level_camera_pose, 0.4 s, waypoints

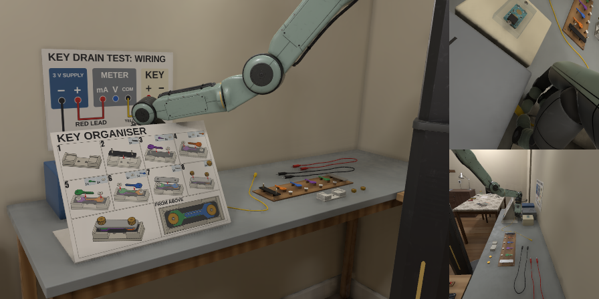R -169 430 1175, -22 95 -22, 83 31 47, 0, tips 23 43 129, 26 66 131, 8 54 75, -13 52 67. Base. Camera 1265, 1 23 97, 100 -3 0
R458608544478595478583531547000t500500500i500500500m500500500r500500500 B500500500

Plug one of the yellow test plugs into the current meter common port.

R458607543478595478583531547000t504523485i504480487
